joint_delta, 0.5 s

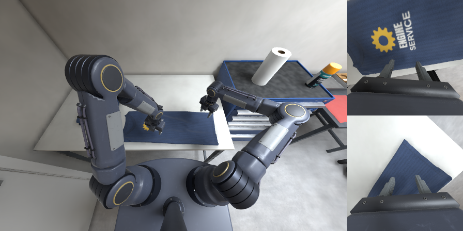R joints 43 65 67 98 -81 81 -80, 488 -219 927, 0 0 -100, -78 -62 0, 56. L joints -29 44 -14 120 -32 30 26, 365 119 902, -2 11 -99, -38 -92 -10, 59. Torso joints 588. Base. Head 0 57. Camera 43 -1 1588, 54 0 -84, 0 -100 0

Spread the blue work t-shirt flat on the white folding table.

L517519610498372492817500 B500500500
